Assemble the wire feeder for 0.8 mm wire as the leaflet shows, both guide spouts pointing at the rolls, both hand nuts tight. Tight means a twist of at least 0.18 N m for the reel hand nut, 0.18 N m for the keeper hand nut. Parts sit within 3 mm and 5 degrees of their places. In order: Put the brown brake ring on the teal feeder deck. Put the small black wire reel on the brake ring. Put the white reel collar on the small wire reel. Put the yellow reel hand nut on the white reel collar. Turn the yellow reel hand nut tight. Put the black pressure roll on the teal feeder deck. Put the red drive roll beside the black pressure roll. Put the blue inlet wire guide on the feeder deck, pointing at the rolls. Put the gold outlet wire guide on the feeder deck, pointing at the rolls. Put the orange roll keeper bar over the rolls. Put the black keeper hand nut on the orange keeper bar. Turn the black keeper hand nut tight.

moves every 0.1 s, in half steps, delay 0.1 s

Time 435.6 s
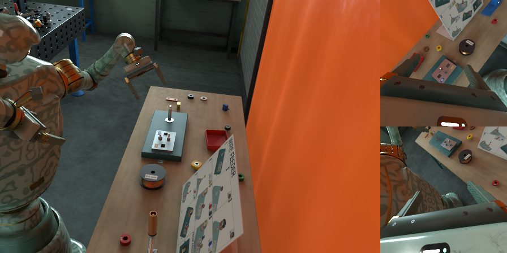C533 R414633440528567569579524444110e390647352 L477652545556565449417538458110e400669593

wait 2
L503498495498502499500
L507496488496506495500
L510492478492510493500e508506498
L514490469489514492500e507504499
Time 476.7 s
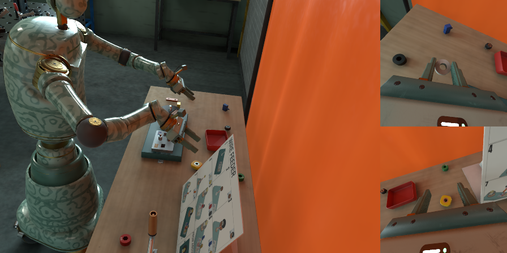C533 R525690514582556489486500401065e438648462 L522701634577563506508499400037e427673681

L448454411500528500500
L448454411500528500500
L448452411500528500500
L447452410497528501500
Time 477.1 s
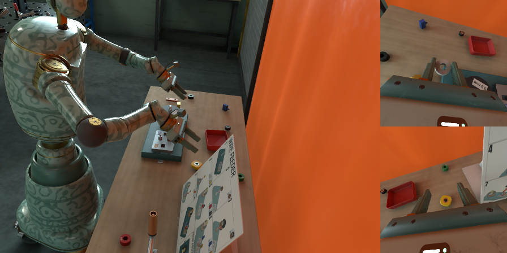C533 R525690514582556489486500401065e438648462 L511691615577563490487500401037e428672680

L447454412497528501500
L449460418500526500500
L460486435500520500500
L474514456499514502500
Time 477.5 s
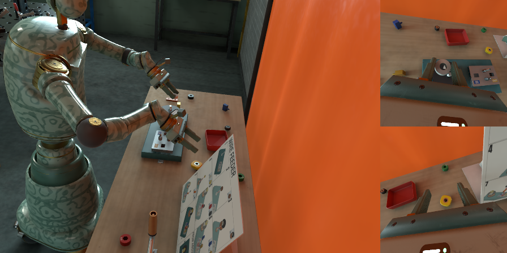C533 R525690514582556489486500401065e438648462 L500682597573563475468499405037e433670675

L487522477
L495520493500502500500
hold
L499502502
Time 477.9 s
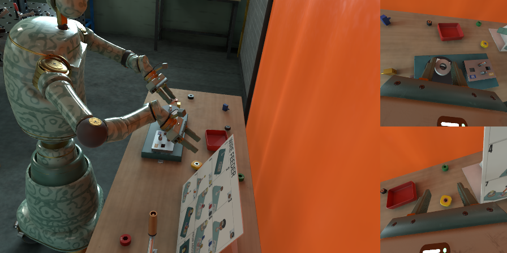C533 R525690514582556489486500401065e438648462 L497687592571564472464499407037e433672673

hold
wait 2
L500510496501500498500
L502522492
L500524496
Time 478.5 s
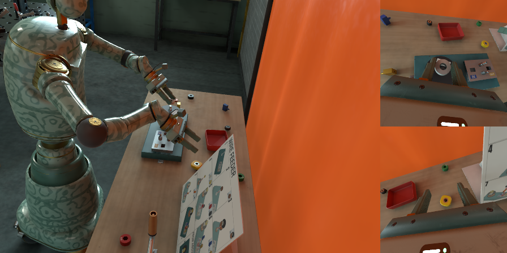C533 R525690514582556489486500401065e438648462 L497688592572564472464499407037e432673673

L500524500
L499522502
L498520499
L498520499
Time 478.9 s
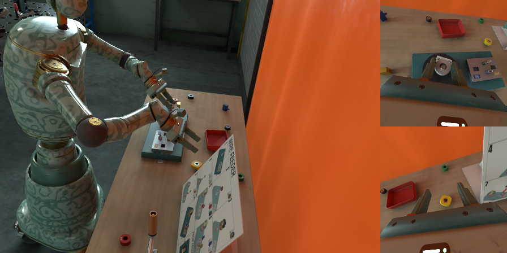C533 R525690514582556489486500401065e438648462 L498693592572563472464500407037e431675672

L500518500
hold
hold
hold
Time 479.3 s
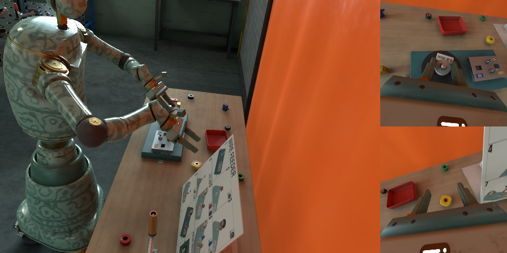C533 R525690514582556489486500401065e438648462 L498697592572563472464500407037e430676672

L500502500500500500519
hold
hold
hold
L488492505
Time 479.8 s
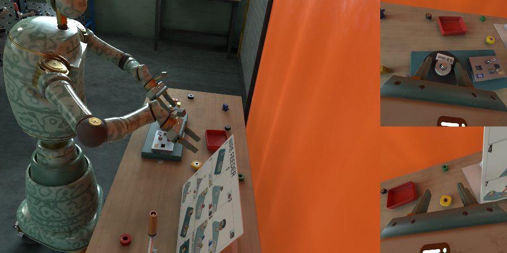C533 R525690514582556489486500401065e438648462 L498697592572563472464500407056e430677672

L472478514
R500504500501504507500 L460466535500494500500
R502512501504510522500 L456466565501484498500e470502543
R504524500507516538500 L460476590501478498500e460502553
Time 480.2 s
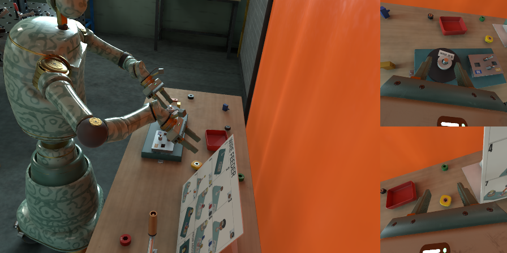C533 R525691514580558488485500401065e439648463 L492693596573563473465500406056e428676676

R506534501511522551500 L472492606500472500500
R507538504517528561500 L480500612498468499500
R504538505520528563500 L482502613501466498500
R502536508524528561500 L482502613501466498500
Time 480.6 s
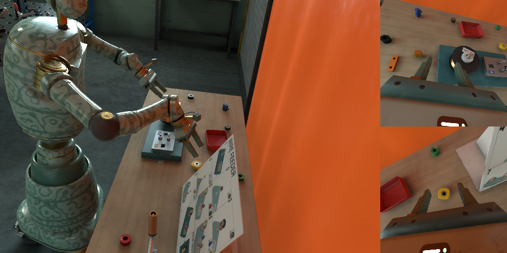C533 R527698514552584484469500405065e448647471 L486690617577562487484499401056e418675689

R502532508526528557500 L482502609501468498500
R502524508523522549500 L484502593501474498500
R501516507519516533500 L486502568503480499500
R499510502512512520500 L492500541502488501500
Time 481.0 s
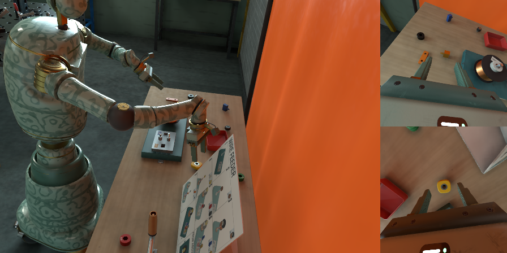C533 R528705516509599495452500412065e458646487 L482691640579561505507500400056e406671700

L496500516500494500500
R500500500
hold
hold
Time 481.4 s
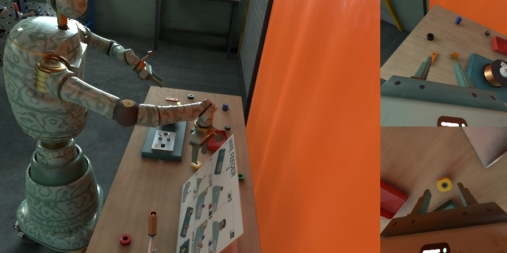C533 R528707516500600500447500415065e460646492 L481691646578561510513500401056e404670703

L500498500
hold
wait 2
R496514500
R493530501
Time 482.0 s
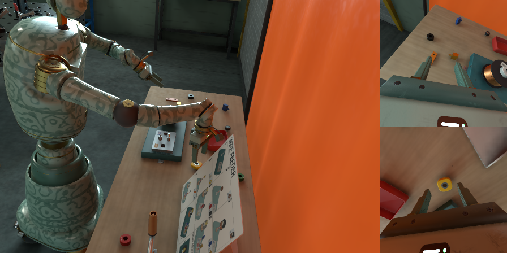C533 R528707516500600500447500415065e460646492 L481691646578561510513500401056e404670702

R491542500
R493546501
R495538502
R497528501
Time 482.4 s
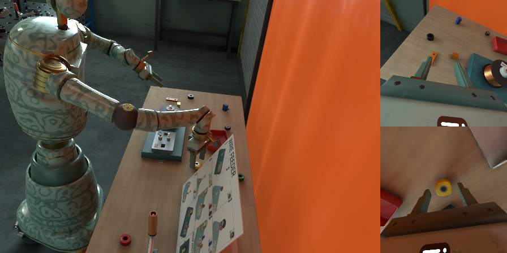C533 R526715516500600500447500415065e459651492 L481691646578561510513500401056e404670702

R498514499
hold
hold
R499498502500498500460
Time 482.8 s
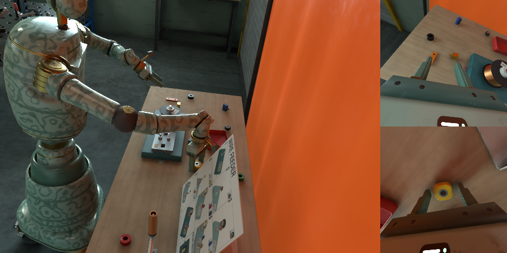C533 R526719516500600500447500415065e459653492 L481691646578561510513500401056e404670702

R499498502500498500460
R500498500500500500460
R500498500500502500490
R500498500500500500490
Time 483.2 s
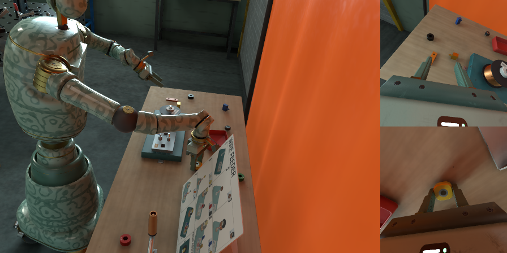C533 R526719516500600500448500415042e459653492 L481691646578561510513500401056e404670702

R498498499500500500490
hold
hold
hold
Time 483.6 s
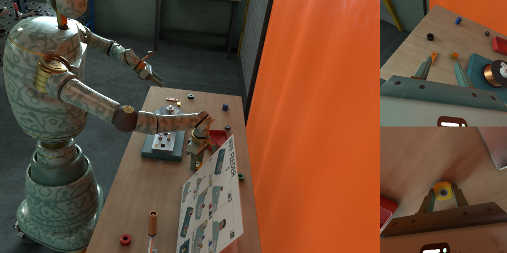C533 R526719516500600500447500415042e459653492 L481691646578561510513500401056e404670702

R500500500
hold
hold
R497474505500498500500
R492452514500496500500
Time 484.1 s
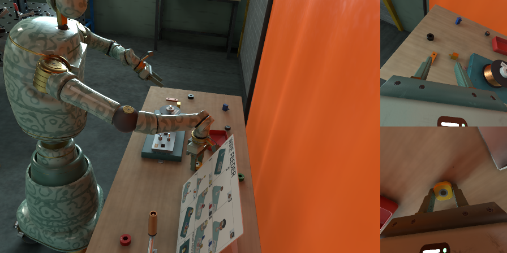C533 R526719517500600500448500415042e459653493 L481691646578561510513500401056e404670702

R480444541500488500500e502470488
R469448570500480500500
R463454585500476500500
R459458592500474500500
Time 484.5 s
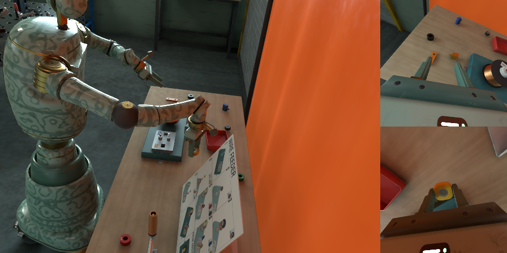C533 R521707528501600500457500410042e459647490 L481691646578561510513500401056e404670702

R459460594500474500500
R459462594499474502500
R460460594499474502500
R460460594500474500500
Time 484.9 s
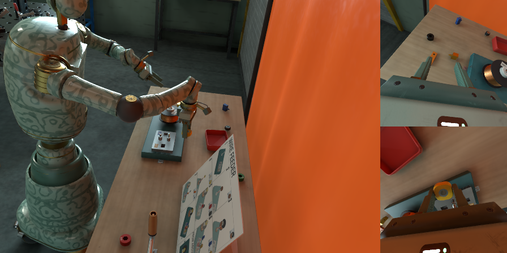C533 R512699548501600499476500403042e462644495 L481691646578561510513500401056e404670702

R459460592500474500500
R459462592500474500500
R460460594502474501500
R459460594502474501500
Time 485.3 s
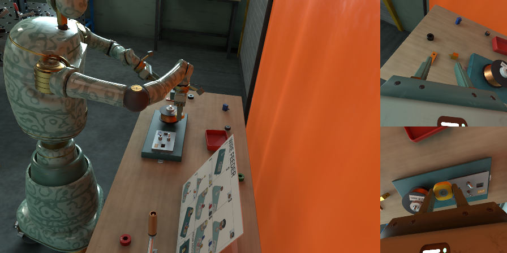C533 R504690569501600499496499400042e465640506 L481691646578561510513500401056e404670702

R460462590500474500500
R462468586500476500500
R470490568500482500500
R480516546501486498500
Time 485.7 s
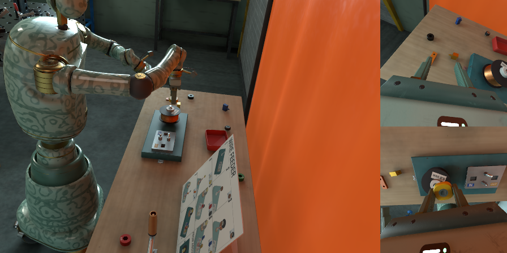C533 R496683588501600500515499401042e467635521 L481691646578561510513500401056e404670702

R489526521
R495520504
R500510500
hold
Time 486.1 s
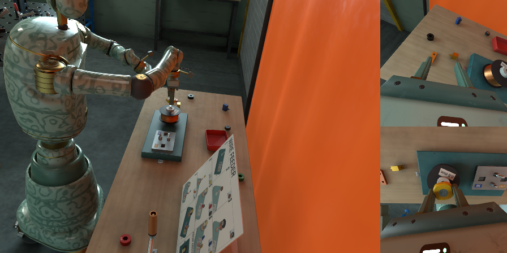C533 R494688592501600500519500402042e467638526 L481691646578561510513500401056e404670702

hold
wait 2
R496502498501500503500
R496508498500500504500
R496510498
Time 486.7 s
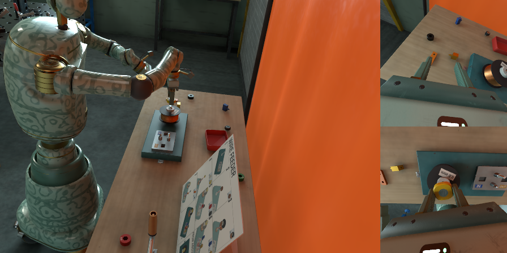C533 R494688592501600500519500402042e467638526 L481691646578561510513500401056e404670702

R497512501
R497514501502500501500
R498514499
R498512499500500500500
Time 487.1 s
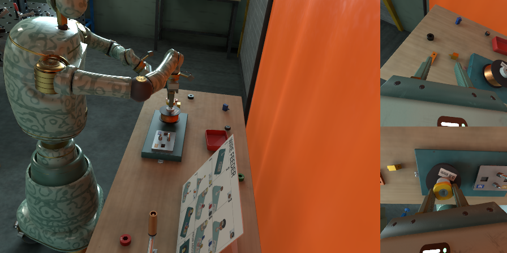C533 R493691592499600501519501402042e467640526 L481691646578561510513500401056e404670702

R498512499
hold
hold
hold
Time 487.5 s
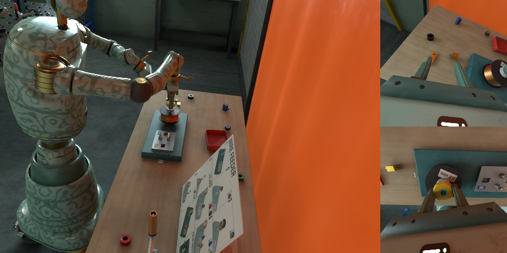C533 R493693592499600501519501402042e466642526 L481691646578561510513500401056e404670702

R498506499500544500500e502484501
R498506499500590500500
R498506499500606500500
R498506499500608500500
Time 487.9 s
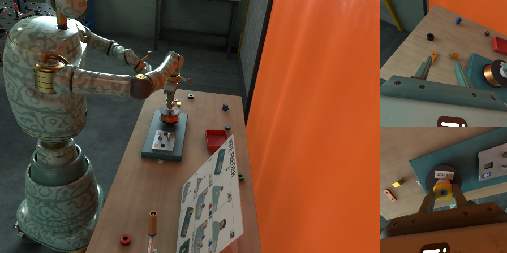C533 R493693593499600501477500403042e467638526 L481691646578561510513500401056e404670702

R499506497500608500500
R499506497498606499500
R499504497498606499500
R499504497498608499500
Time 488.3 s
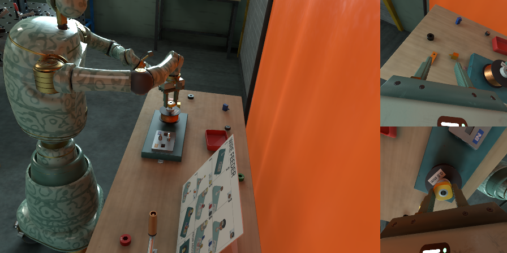C533 R493693593499600501414499449042e467633526 L481691646578561510513500401056e404670702

R500504496498608499500
R498504495498608499500
R498504495498608499500e497466505
R498504495498608499500
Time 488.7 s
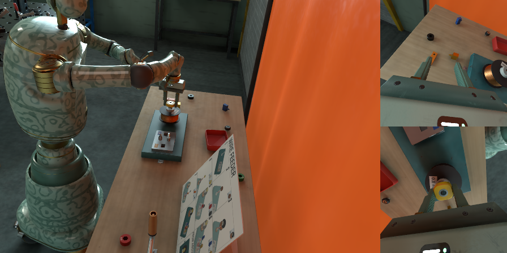C533 R494693593498600501404498528042e467627527 L481691646578561510513500401056e404670702

R498504495498608499500
R498504495498606499500
R497504496498606499500
R497502496498608499500e490462518
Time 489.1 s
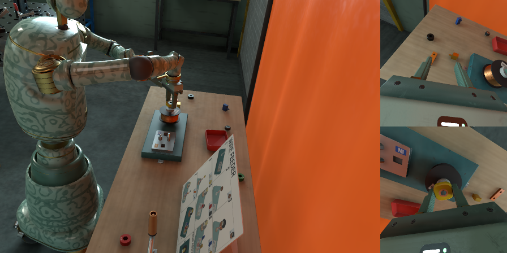C533 R494693593498600501454498589042e466620528 L481691646578561510513500401056e404670702

R497502496498608499500
R497502496498608499500e493478512
R497502496498608499500e497492505
R497502496498600499514e499498502
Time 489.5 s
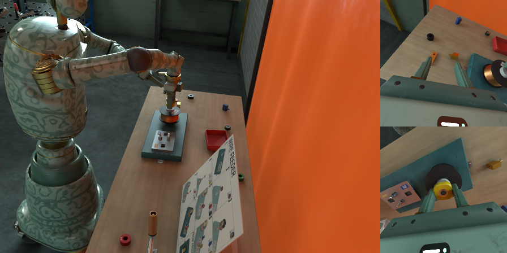C533 R494693593499600501533499594042e464614531 L481691646578561510513500401056e404670702

R496502498498562499500
R498502499500514500500
R500498500500460500500
R498500499499416502500
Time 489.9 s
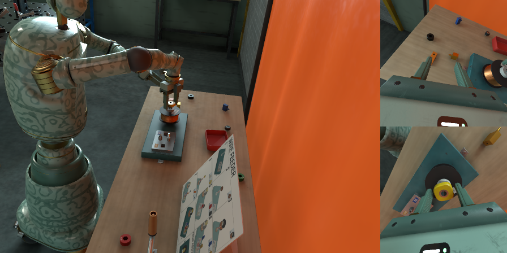C533 R493694592499600501560500580056e464614531 L481691646578561510513500401056e404670702

R498500499499396502500
R500500500500392500500
R500500500500392500500
R498500499500394500500
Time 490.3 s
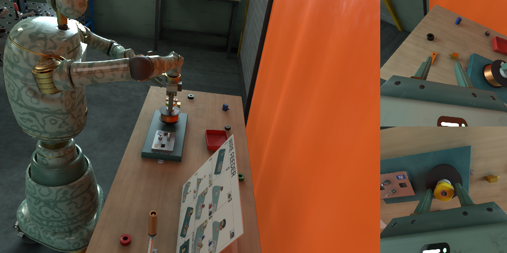C533 R493694592498600501486499599056e466620528 L481691646578561510513500401056e404670702

R497500501500394500500
R497500501500392500500
R498500499500394500500
R498500499500394500500
